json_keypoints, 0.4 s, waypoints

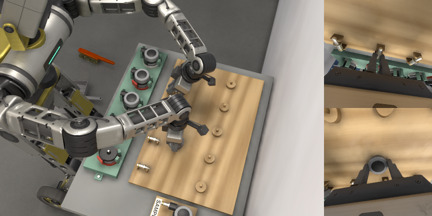R 532 -56 29, 0 0 -100, 14 -99 0, 51. L 454 131 40, -50 0 -87, 0 -100 0, 10. Base. Camera 676 -626 1174, -17 50 -85, 95 32 0
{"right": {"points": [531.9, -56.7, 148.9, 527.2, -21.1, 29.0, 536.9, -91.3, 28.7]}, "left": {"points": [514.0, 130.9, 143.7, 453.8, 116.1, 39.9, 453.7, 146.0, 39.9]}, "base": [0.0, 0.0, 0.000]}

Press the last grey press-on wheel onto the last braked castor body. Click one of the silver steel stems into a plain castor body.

{"right": {"points": [515.7, -67.5, 210.1, 511.7, -38.2, 90.3, 520.2, -95.8, 90.0]}, "left": {"points": [490.6, 121.0, 202.5, 430.5, 111.0, 98.6, 430.4, 131.3, 98.7]}}
